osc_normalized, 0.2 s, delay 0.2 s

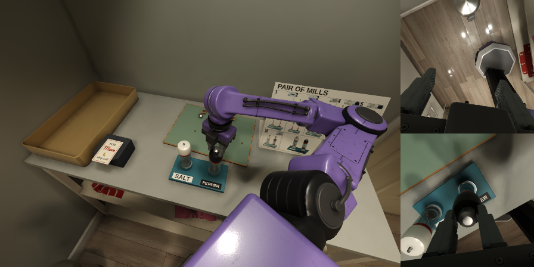R 325 -336 185, 0 0 -100, -99 -15 0, 33. L 364 434 458, 0 0 -100, 0 -100 0, 94. Base. Head -43 50. Camera 107 -53 681, 47 -45 -76, -69 -73 0

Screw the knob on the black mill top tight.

[0.002, -0.002, 0.000, 0.003, 0.006, 0.617, 0.31, 0.000, 0.000, 0.000, 0.000, 0.000, 0.000, -1.00, 0.000, 0.000, 0.000, 0.000, 0.000]
